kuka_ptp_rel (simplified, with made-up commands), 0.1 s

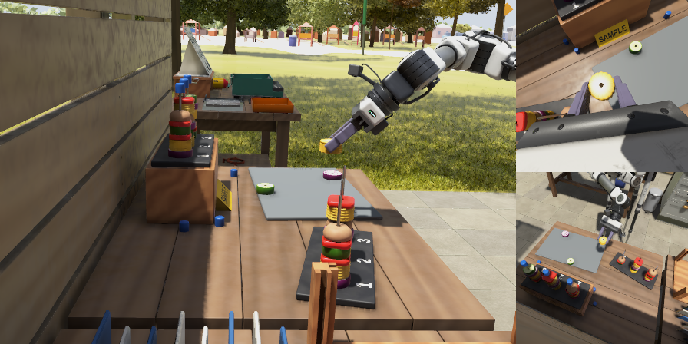R joints 72 108 -90 110 -117 70 78, 821 -208 172, 60 -36 -71, -51 -86 0, 42. Torso joints 570. Base. Camera 1359 780 403, -34 -90 -26, -94 34 3

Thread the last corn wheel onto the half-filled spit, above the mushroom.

PTP_REL {A1 -3.52, A2 0.13, A3 0.70, A4 -1.11, A5 0.35, A6 2.52, A7 1.28}
GRIP(36.2)
